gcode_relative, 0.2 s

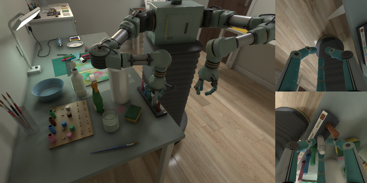R 367 -191 71, 2 -9 -100, 24 -97 9, 35, tips 0 -25 146, 22 14 146, -22 13 146. L 428 43 138, -1 0 -100, 24 -97 0, 28, tips 0 22 147, 19 -11 147, -19 -11 146. Base. Camera 970 -395 648, -75 14 -64, 18 98 0

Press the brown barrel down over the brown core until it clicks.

T1 G91 G1 X0.0 Y0.0 Z0.0 A0.0 B0.0 C0.0 S37.5
T1 M100 (thumb) 0.0 -0.9 0.5
T1 M100 (index) -0.3 -1.0 0.6
T2 G91 G1 X0.0 Y0.0 Z0.0 A0.0 B0.0 C0.0 S27.9
